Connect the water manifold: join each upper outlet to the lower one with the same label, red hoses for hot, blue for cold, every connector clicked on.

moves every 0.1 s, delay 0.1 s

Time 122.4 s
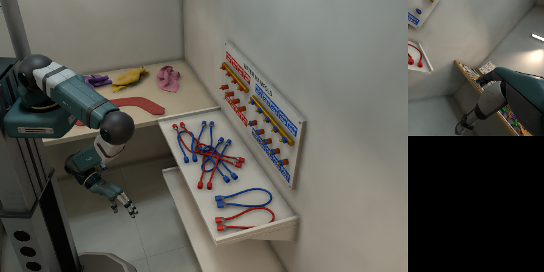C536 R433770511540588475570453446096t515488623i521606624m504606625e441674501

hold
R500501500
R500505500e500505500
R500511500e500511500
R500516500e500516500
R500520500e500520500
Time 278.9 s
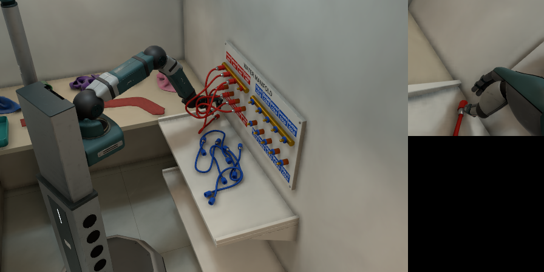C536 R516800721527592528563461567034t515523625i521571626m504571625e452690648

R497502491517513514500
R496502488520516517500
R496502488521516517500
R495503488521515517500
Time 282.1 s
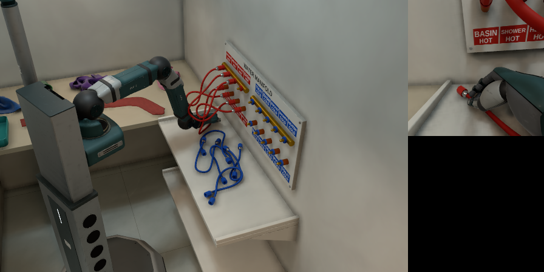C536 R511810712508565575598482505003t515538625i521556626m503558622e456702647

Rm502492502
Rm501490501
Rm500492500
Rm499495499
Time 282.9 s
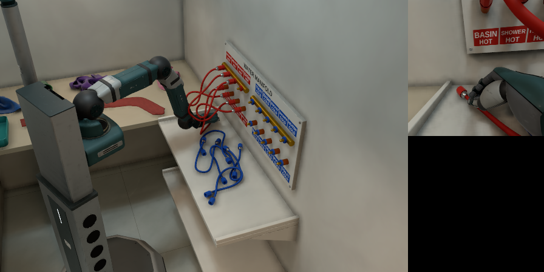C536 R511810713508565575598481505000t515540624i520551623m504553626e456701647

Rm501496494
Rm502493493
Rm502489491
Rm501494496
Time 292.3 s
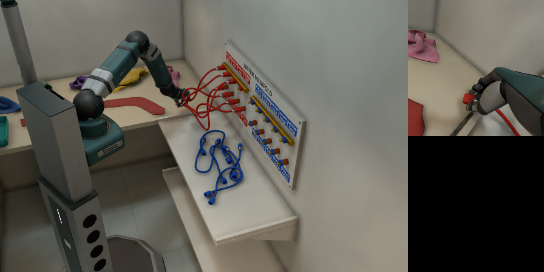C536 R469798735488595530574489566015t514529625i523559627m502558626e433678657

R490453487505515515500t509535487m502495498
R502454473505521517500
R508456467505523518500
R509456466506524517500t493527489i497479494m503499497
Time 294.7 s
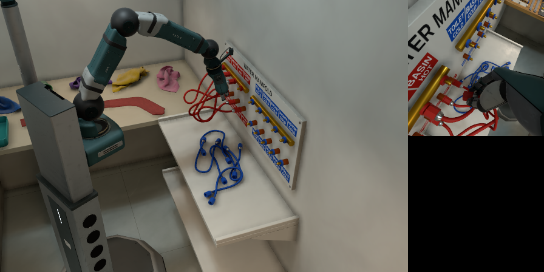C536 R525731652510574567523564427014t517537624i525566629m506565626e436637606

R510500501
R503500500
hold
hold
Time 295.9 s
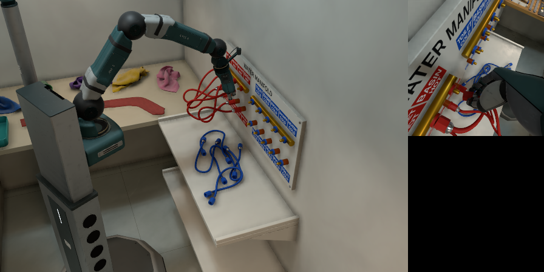C536 R530731652511574567521564426014t517537624i525566629m506565626e440640607

hold
hold
hold
R500499501502506499500
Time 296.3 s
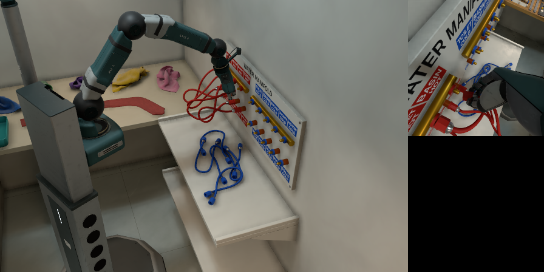C536 R530731652511574567521564426014t517537624i525566629m506565626e440640607

R500499502505512498500
R499498502506515498500
R499499502506516498500
R500499502506516498500
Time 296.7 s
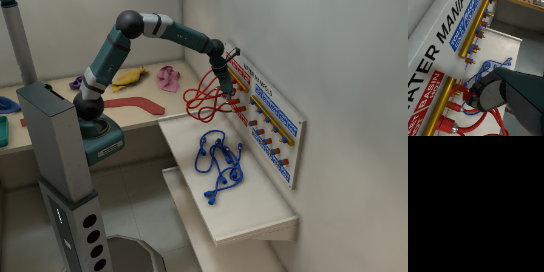C536 R531730653522570568512567427014t517537624i525566629m506565626e438639606

R501499503506514498500
R504499503504509499500
R507500503
R509500504500501501500
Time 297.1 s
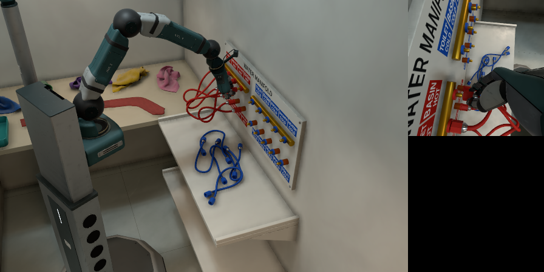C536 R532730654537563568500573432014t517537624i525566629m506565626e437638606

R509500504500501502500
R510499505499503504500
R512499505499504505500
R512499506499505505500
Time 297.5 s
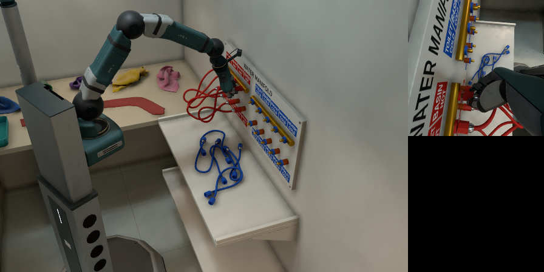C536 R535729655537565567496573432014t516537624i525566629m506565626e440640608

R512500507500504504500
R511500506500502502500
hold
hold
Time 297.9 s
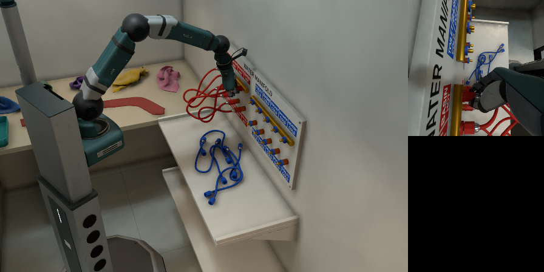C536 R537729656536568564487571431014t512539623i524566629m506568627e443643610

hold
R502501502501497496500
R498502501501495494500
R496502500501495494500
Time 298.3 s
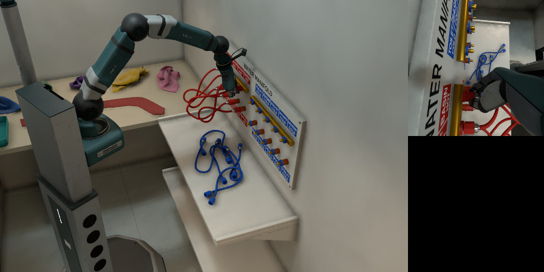C536 R537729656537567565491572431014t512538624i524566629m507568627e443642609

R496502499501496496500
R496502499500497498500
R497501500
hold
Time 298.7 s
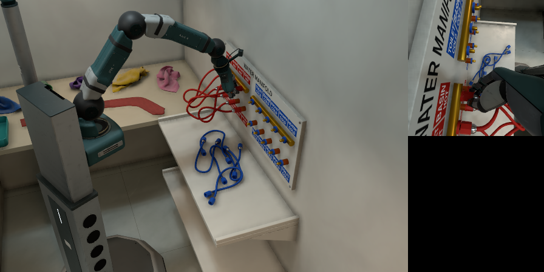C536 R536730656537564567498573432014t515537624i525566629m507566627e440640608

hold
Rt502515495i498490498m500491497
Rt499500500i500499500m500499500
Rt500498500i500502500m500502500
Rt500496499i500504499m500504499
R498501501500500500500t500490499i499512497m500510498
Rt500486499i499511496m498510498
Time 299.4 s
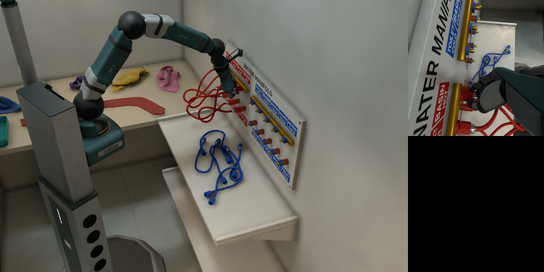C536 R536730655537564567498573432020t515534625i525568629m507568627e440640608

R500500500t500490500i497505497m498503499
Ri497498500m498497500
Ri498495500m499495500
Rm499497500
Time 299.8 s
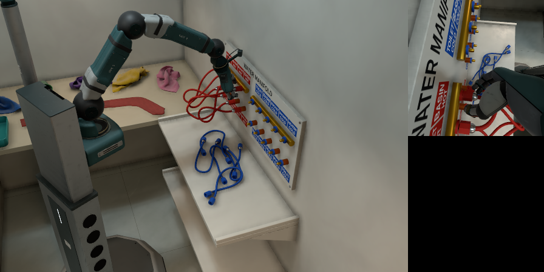C536 R535730656537564567498573432038t515522624i522575626m505574625e440640608

R496497495i500497500
R490493486500500499500t500501500
R484496473499496496500
R481507459496489492500
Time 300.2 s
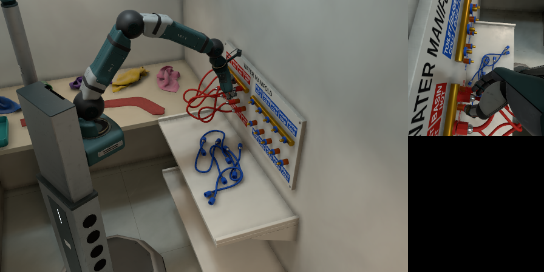C536 R534729653537564567498573432035t515522624i522572626m504572625e437638606

R482522451493482488500
R487535450490478485500
R490542452488477484500
R491544452485477484500
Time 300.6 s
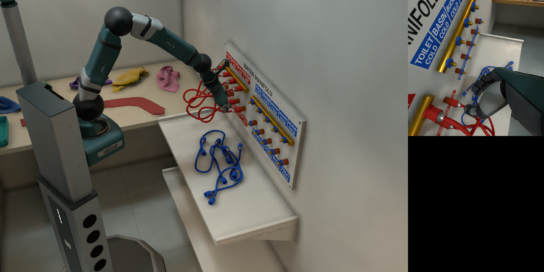C536 R526737635532564570526565428035t515522624i522571626m504572625e431633599

R491543451483477484500
R491543452481478484500
R490543452479479485500
R490544452477480485500
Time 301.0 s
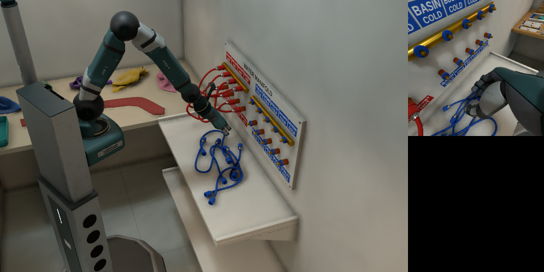C536 R522755616526574563562537431035t515522624i522571626m504572625e438636594

R490543453475481486500
R490543454473482487500
R490543455471483488500
R489543455470484488500
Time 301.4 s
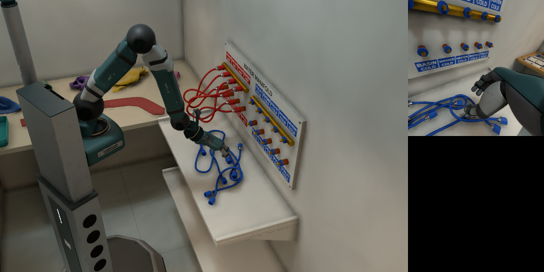C536 R518774596527587541584500445035t515522624i522571626m504572625e452646588

R489542458470486490500
R490539461471488492500
R492532468475491494500
R494524476481494495500
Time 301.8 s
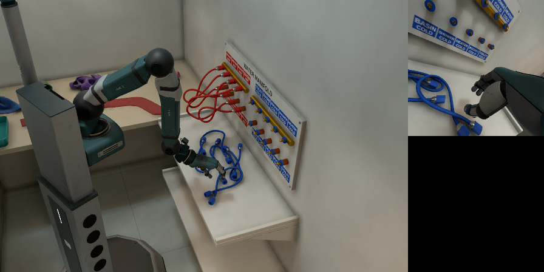C536 R514792578535593508591469471035t515522624i522571626m504572625e466664578

R496514485488497497500
R498506493495499499500
R500501498
hold
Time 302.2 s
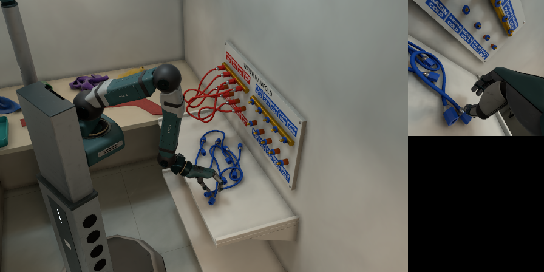C536 R512799570539592493590460483034t515522624i522571626m504572625e471674574

hold
R501513499
R502525498
R509526496
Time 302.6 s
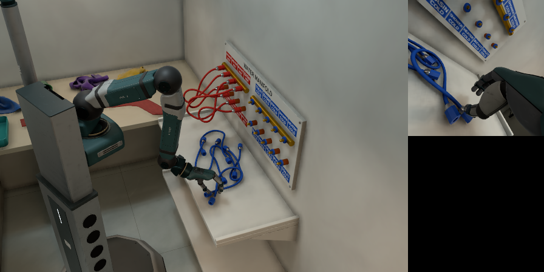C536 R512802570539592493590461483034t515522624i522571626m504572625e472675573

R517517494
R524508493
R529502493500500500500
R532500495
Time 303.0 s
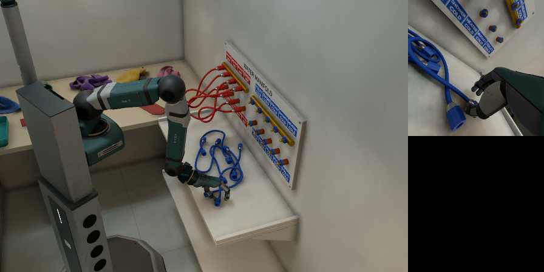C536 R520809567539592492590460483034t515522624i522571626m504572625e474683572

R533500497
R532500500500499500500
R532500502500498500500
R533500505500498500500t500499501
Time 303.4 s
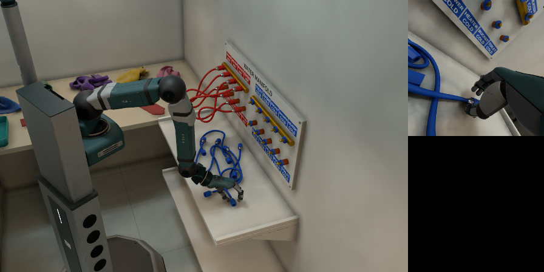C536 R534809566538592493591461484034t515523624i522571626m504572625e475684573

R532499508500498500500
R530496509500497500500
R526492508
R516482506t500501500
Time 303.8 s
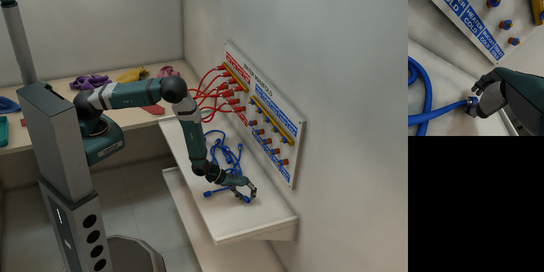C536 R547808570538592494591461487035t515521625i522571626m504572625e476685576

R506474503498498500500
R500480501490493505500
R499493501482487510500
R499500502478483512500
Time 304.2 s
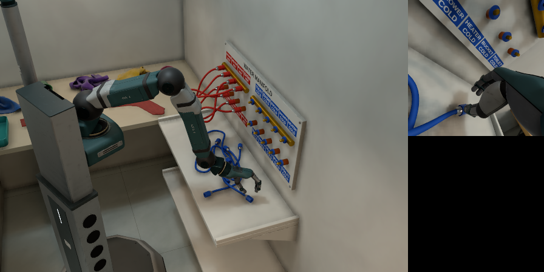C536 R549800570535593488594465497035t515522625i522571626m504572625e474679577

R498501502478482512500
R498500502481483511500
R498501501484485510500
R499501501487488508500
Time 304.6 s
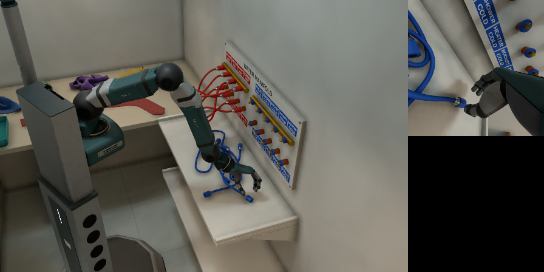C536 R548800570525591468594485529035t515522625i522571626m504572625e472675579

R499500501491491505500
R499500501496495503500
hold
R500500500500500500500
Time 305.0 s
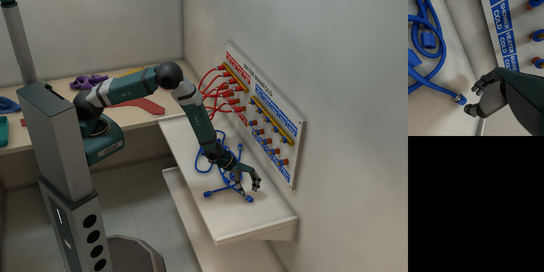C536 R548801570523589460591495541035t515522625i522571626m504572625e472674580

hold
hold
R500513500499499499500i500499500m500499500
R500526500498498498500
R500527500
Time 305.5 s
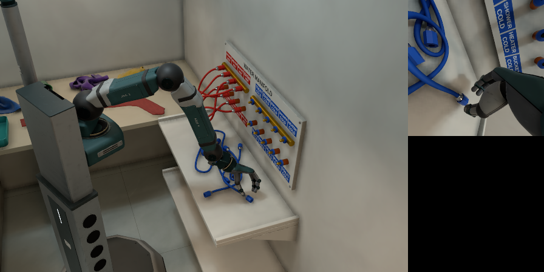C536 R548804570524588460591494541034t515522625i522571626m504571625e473676580

R500518500
R500508500
hold
hold
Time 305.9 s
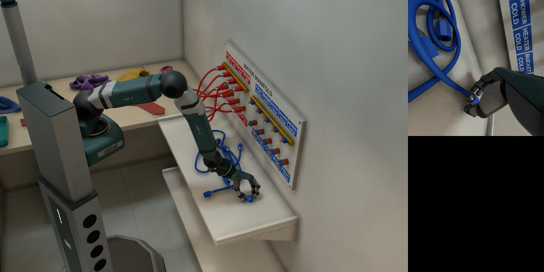C536 R548810570525588459591494542034t515522625i522570626m504571625e475683580

hold
Rt500515499i500489500m500486500
hold
Ri499488500
Rt500514498i499491499m500487497
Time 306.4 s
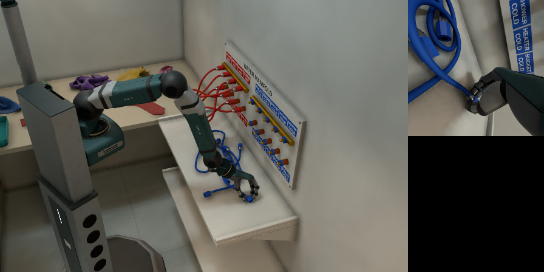C536 R548810570525588459591494542020t515529625i522563626m504564627e475683580

R500501500t500521496i499487497m501483494
Rt500528493i499484496
Rt501534489
Rt500536487
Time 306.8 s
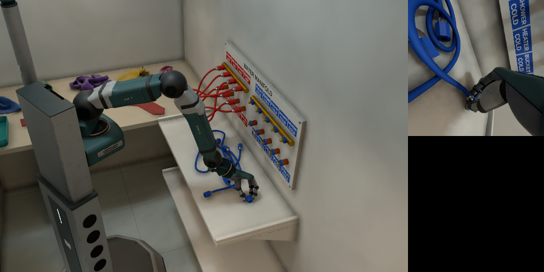C536 R548810570525588459590494542017t515529627i521560627m504561628e475683580

Rt499535487m500485494
hold
hold
hold
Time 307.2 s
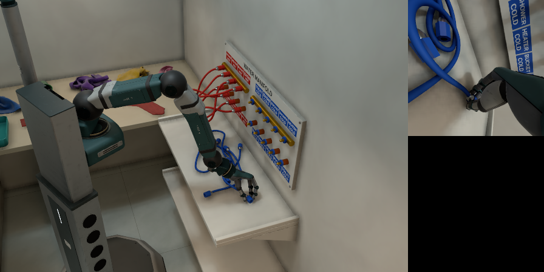C536 R548810570525588459590494542016t513530626i521561628m503563629e475683580

hold
Rt502504499i499491497m501490496
Rt500501500i500498500m500498500
Rt500499500i500502500m500502500
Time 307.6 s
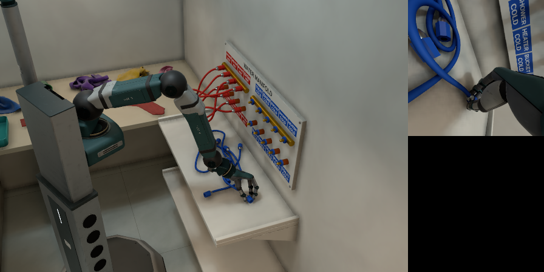C536 R548810570525588459590494542017t512530626i521560628m503563629e475683580

Rt499499499i500505500m500505500
Rt500496499i500510499m500507499
Rt502490497i500517498m501512497
Rt502494498i500515497m501506498
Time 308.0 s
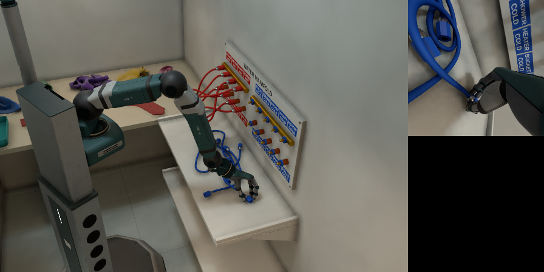C536 R548810570525588459591494542027t512525626i521565627m503568628e476683580

Rt502498499i500508497m501502498
Rt501502500i500498499m500498499
Ri500495501m500498499
Rt501510500i500493501m500494500
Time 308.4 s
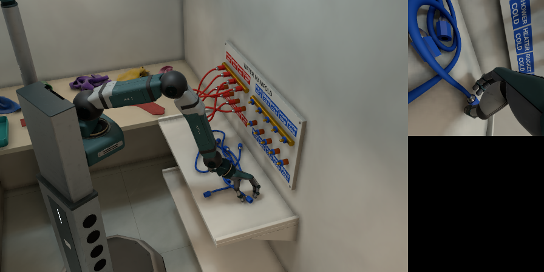C536 R548810570525588459591494542038t514521624i521576624m504572626e476683580

Rt501515500i501489501m500487500
Ri501489501m500487500
Rt500510499i500489500m500488499
Rt500514497i499492499m501485497
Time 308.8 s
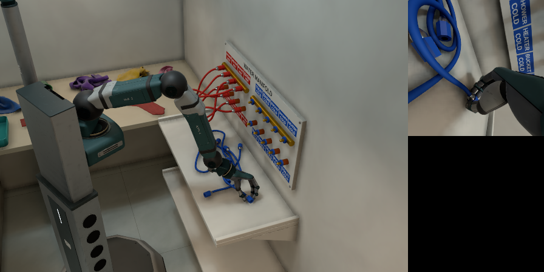C536 R548810570525588459591494542020t515530625i522565626m504565627e476683580

Rt499519495i499487498m501483496
R499501500t500526492i499486497
Rt500530490i499485497
Rt499532489i499483494
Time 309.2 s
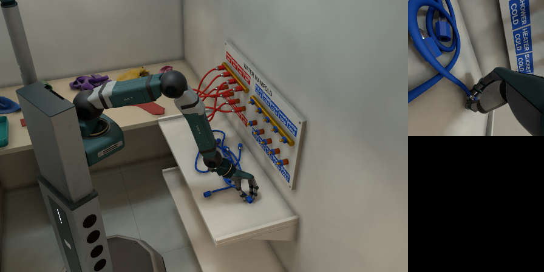C536 R548810570525588459590494542016t515530626i521560627m503561629e475683580

Rt499533488
R500502500
Rt502508498
Rt503512496
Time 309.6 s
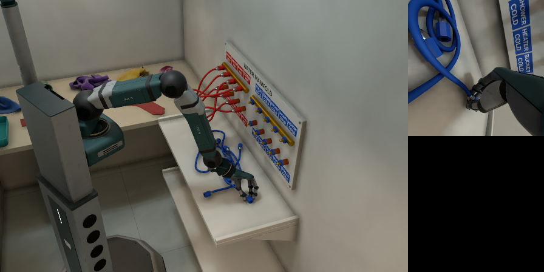C536 R548810570525588459590494542015t513531626i522559627m503563630e475683580

Rt505518492
Rt504525490i498488495
R499501500t504533487
R499492500499499500500t503540484
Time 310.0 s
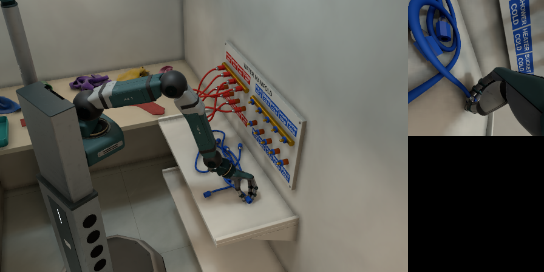C536 R548810570525588459590494542015t516526625i522555626m503558628e475683580

R500481500498498501500
R500467499495495502500
R500458497490491504500
R501460496486486507500
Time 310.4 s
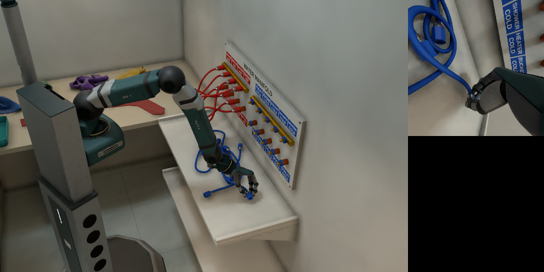C536 R548803570526586457589497546014t517532625i522561627m503561629e473676580

R501469494483482508500
R501476493482481509500
R502478493482480509500
R502478493482480509500
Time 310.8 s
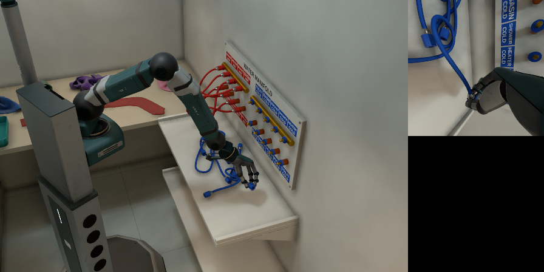C536 R548789568529578444575518564014t518533625i522561627m503562630e467665581

R501478493483479508500
R501478492483479508500
R500479491484479509500
R501478491485478509500
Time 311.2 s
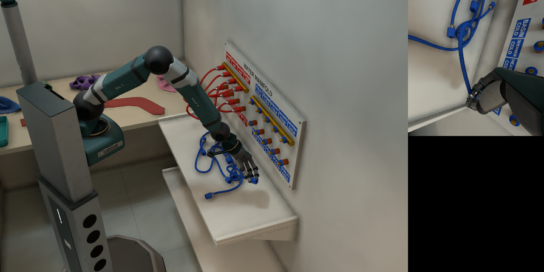C536 R549779564539566436550544575014t518533625i522562627m503562630e464660581

R501477491485478509500
R500478491485477508500
R501477491486477508500
R503477491487477509500
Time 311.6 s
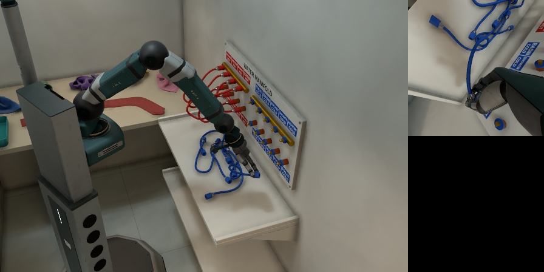C536 R550769561552558437518565574014t518533625i522562627m503562630e460655580

R506477492488477509500
R513483496491481506500
R523489502494487504500
R524496505497493502500
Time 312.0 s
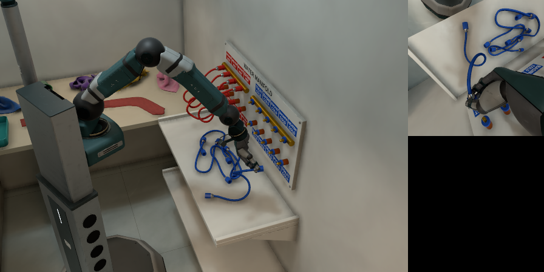C536 R553760559565554446488577563014t518533625i522562627m503562630e458653580

R519499505
R510500503
R503499502500500500500
hold
